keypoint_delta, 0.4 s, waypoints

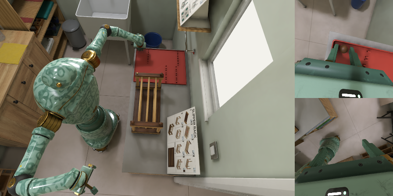R -278 987 -11, 0 100 0, -35 0 -94, 110. L -28 1275 1132, 1 94 34, 100 0 -5, 34. Base. Camera 1297, 3 90 43, 100 -3 0

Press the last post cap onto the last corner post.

R500500500500501499500500499 L499499500467501500535501497 B500500500
